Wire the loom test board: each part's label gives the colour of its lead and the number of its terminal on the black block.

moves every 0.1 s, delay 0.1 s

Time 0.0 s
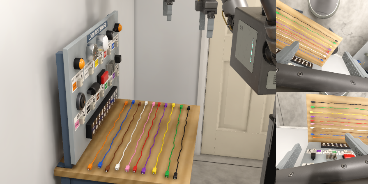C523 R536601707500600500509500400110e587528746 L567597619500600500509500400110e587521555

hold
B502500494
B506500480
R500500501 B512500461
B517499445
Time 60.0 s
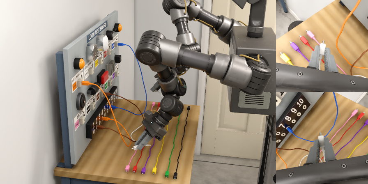C523 R520681683440576525562524575013e547576692 L502707594436576491472488595013e513604588

R490464457496475505500 L502493510503525502500e494510424
R490467460496477505500 L502493509503523501500e501518403
R489462455496478505500 L502492510503522501500e513533382
R489458449497480504500 L502489510503520502500e526550383
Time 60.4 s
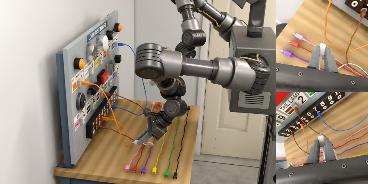C523 R516664663430571497529532590013e552567699 L503704599436575517508484598013e514611553

R488455444498486503500 L501487509502515502500e523538422
R488457444499492502500e511488493 L502487509501509502500e511512471
R488460443e509492479 L502489514501504500500e498491508
R487464445499499500500e509494470 L502491516
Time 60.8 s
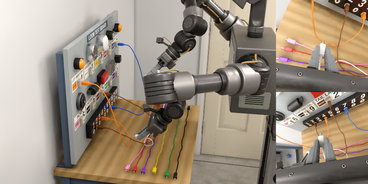C523 R512649642430570489518533593013e557562697 L504699602437573526520483597013e519618535

R486473447 L499494514
R483482452 L495496510
R470491467 L481498510
R455497484 L464500513
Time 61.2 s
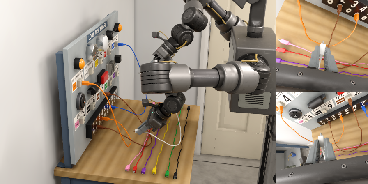C523 R505640623430570489519533593013e558563684 L501697607437573526519483597013e517615541

R442500500e484518503 L450504514500500500500e506518480
R437501509e483519507 L443507514e504518487
R438500513e483519508 L443511513e501518495
R443500514e484520505 L446513511e498519502
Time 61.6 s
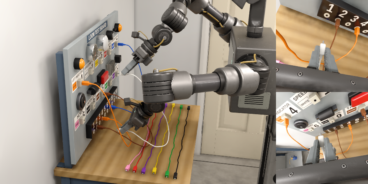C523 R481640624430571489519533592013e552570685 L480700612438574525519483597013e518622537

R457500511e488516502 L460512508e497514505
R473501508e493510501 L475508505
R488500504 L489503502
hold
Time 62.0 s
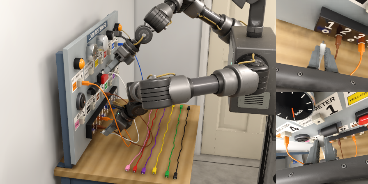C523 R468640627430570488519534592013e548575686 L468704615437574526519483597013e517626538

hold
L501500500
hold
hold
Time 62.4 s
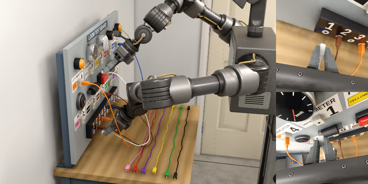C523 R468640627430570489518534592013e548575686 L468704614437573526519483597013e517626538

R500500501
hold
hold
hold
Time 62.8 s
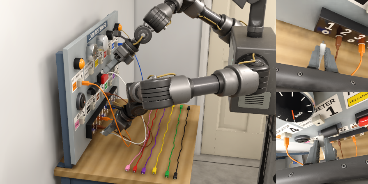C523 R468640627430570489518534592013e548575686 L468704614437573526519483597013e517626538

hold
hold
hold
hold
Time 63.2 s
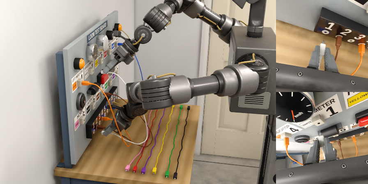C523 R468640627430570489519534592013e548575686 L468704614437573526519483597013e517626538

hold
hold
R499500501 L498499501
R496499501 L496499502
R490499503 L491499503
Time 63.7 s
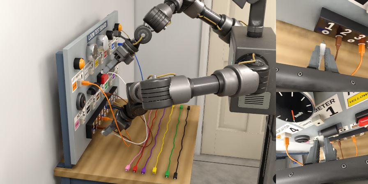C523 R468640628430570489518534592013e548575686 L467704615437573526519483597013e517626539

R485499504 L486500504
R481499505 L481500505
R480499504 L481500505
R481500504 L481499504
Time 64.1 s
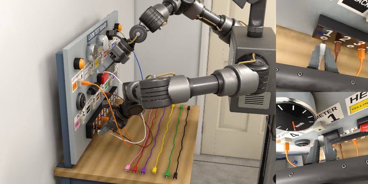C523 R461640629430570489519533592013e547578685 L461704616437574526519483597013e516626541

R482500504 L482500504
R480500504 L482500504
R481501503 L484500504
R488501501 L488500502
